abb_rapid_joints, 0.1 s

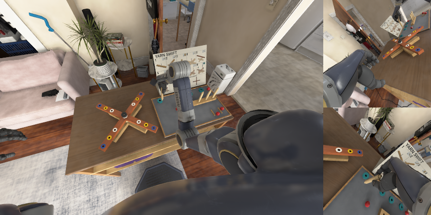R joints -6 31 6 106 2 -101 -8, 517 -167 197, -1 -1 -100, 99 17 -1, 2, tips 15 34 124, 16 58 126, 7 45 63, -11 43 56, -22 42 51. L joints 97 64 -63 73 117 -94 -75, 382 473 244, 26 -31 -91, -58 70 -41, 56, tips 15 -11 125, 21 -82 126, 4 -82 125, -13 -83 122, -27 -84 109. Torso joints 673. Base. Head -19 56. Camera 100 -21 670, 53 -18 -83, -32 -95 0
T_ROB_R: MoveAbsJ [-6.5,31.3,6.2,105.7,2.3,-100.9,-8.4], vmax, fine, tool0;
T_ROB_R: g_MoveTo 2.5;
T_ROB_R: Set_thumb [14.9,33.9,124.0];
T_ROB_R: Set_index [15.8,57.7,125.7];
T_ROB_R: Set_middle [6.6,45.1,63.1];
T_ROB_R: Set_ring [-10.6,42.7,55.9];
T_ROB_R: Set_little [-22.2,42.1,51.1];
T_ROB_L: MoveAbsJ [97.4,63.6,-62.8,72.6,116.8,-93.8,-75.3], vmax, fine, tool0;
T_ROB_L: g_MoveTo 56.2;
T_ROB_L: Set_thumb [15.0,-11.0,124.7];
T_ROB_L: Set_index [21.1,-82.4,125.7];
T_ROB_L: Set_middle [4.2,-82.1,125.2];
T_ROB_L: Set_ring [-12.6,-82.8,121.8];
T_ROB_L: Set_little [-27.0,-84.3,109.0];
Set_torso [672.7];
Set_base [0.0,0.0,0.0];
Set_head [-18.8,55.9];

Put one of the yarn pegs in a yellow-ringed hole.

T_ROB_R: MoveAbsJ [-13.3,33.5,2.5,101.4,-2.1,-98.3,0.0], vmax, fine, tool0;
T_ROB_R: g_MoveTo 0.0;
T_ROB_R: Set_thumb [17.0,48.3,119.3];
T_ROB_R: Set_index [18.7,44.0,120.5];
T_ROB_R: Set_ring [-10.8,42.9,55.5];
T_ROB_R: Set_little [-21.8,42.2,51.2];
T_ROB_L: Set_thumb [14.9,-11.1,124.7];
T_ROB_L: Set_index [21.1,-82.7,125.6];
T_ROB_L: Set_ring [-12.6,-83.0,121.8];
T_ROB_L: Set_little [-27.0,-84.5,109.0];
Set_base [0.0,0.1,0.0];
Set_head [-18.7,55.8];
